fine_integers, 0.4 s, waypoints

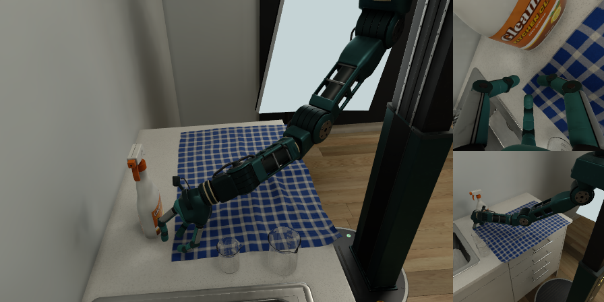R 684 358 41, 51 7 -86, -85 -12 -51, 37, tips 0 -27 152, 23 13 152, -23 13 152. Camera 548 929 688, -1 -83 -56, -100 5 -5
68358,35757,4121,-20350,17668,-4912,3663,0,-2707,15235,2289,1322,15221,-2281,1317,15211

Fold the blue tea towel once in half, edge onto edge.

68756,36187,1849,-20355,17584,-4898,3721,0,-2727,15242,2292,1381,15231,-2329,1303,15222
